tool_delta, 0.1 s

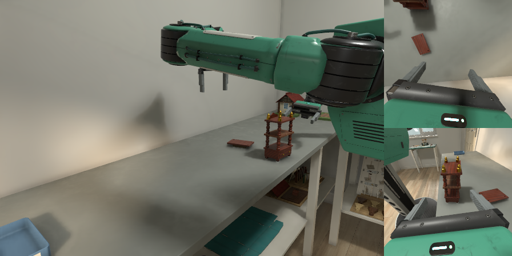R 471 224 1083, -66 31 -69, -74 -11 66, 110. L 91 81 1058, 0 100 0, -85 0 -52, 110. Base. Camera 371, -1 23 97, 100 3 0

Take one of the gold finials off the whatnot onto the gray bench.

R481504500492505513500 L500500500500500500500 B500500500
